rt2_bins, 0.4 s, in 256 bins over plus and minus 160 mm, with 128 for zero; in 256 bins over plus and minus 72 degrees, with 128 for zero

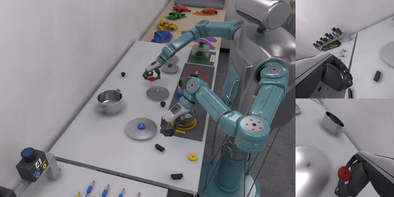R 530 -317 895, 0 0 -100, 100 7 0, 21, tips 17 21 107, 17 71 108, 6 44 66. L 441 296 1037, 0 0 -100, -87 -50 0, 22, tips 15 -28 124, 21 -64 126, 4 -65 126. Base. Camera 511 1084 1796, 3 -80 -60, -100 -3 0

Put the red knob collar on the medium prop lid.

0 105 177 135 128 128 103 206 128 128 128 128 128 128 128 128 128 128 128 128 128 128 128 237 128 128 128 128 128 128 128 128 128 128 128 128
